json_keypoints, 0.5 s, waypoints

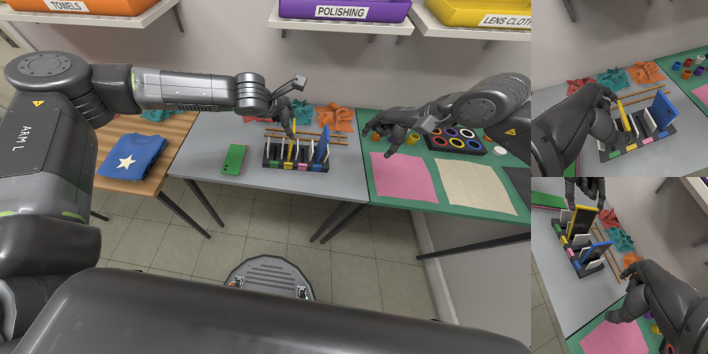R 491 -254 171, 0 0 -100, 83 55 0, 50, tips 15 2 125, 15 91 126, 7 44 74, -10 41 66, -21 39 60. L 537 -11 164, 0 -47 -88, -100 -2 1, 43, tips 14 -7 124, 15 -86 125, 6 -45 62, -10 -43 56, -22 -41 51. Base. Head 8 54. Camera 98 9 555, 52 8 -85, 14 -99 -1
{"right": {"points": [491.2, -253.9, 290.9, 462.0, -273.3, 170.9, 520.4, -234.4, 170.9], "thumb": [14.6, 2.2, 124.7], "index": [14.6, 91.2, 125.8], "middle": [6.7, 43.5, 73.6], "ring": [-9.6, 40.5, 65.9], "little": [-21.0, 39.4, 59.8]}, "left": {"points": [536.0, 45.4, 269.9, 505.0, -12.1, 164.5, 568.0, -10.7, 164.0], "thumb": [14.2, -7.4, 124.4], "index": [15.1, -86.0, 125.3], "middle": [6.2, -44.6, 62.4], "ring": [-10.3, -42.7, 55.6], "little": [-21.9, -41.4, 50.7]}, "base": [0.0, 0.0, 0.000], "head": [0.139, 0.943]}

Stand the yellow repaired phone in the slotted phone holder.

{"right": {"points": [491.1, -253.6, 290.9, 461.9, -273.2, 170.9, 520.5, -234.2, 170.9], "thumb": [14.7, 1.8, 124.7], "index": [14.6, 91.4, 125.8], "middle": [6.7, 43.6, 73.7], "ring": [-9.6, 40.6, 66.0], "little": [-21.2, 39.4, 59.5]}, "left": {"points": [535.8, 45.7, 262.9, 512.6, -11.6, 157.3, 560.1, -10.5, 157.0], "thumb": [16.2, -35.3, 120.5], "index": [17.0, -58.5, 121.4], "middle": [6.2, -44.6, 62.3], "ring": [-10.4, -42.9, 55.2], "little": [-21.4, -41.4, 50.7]}, "head": [0.139, 0.942]}
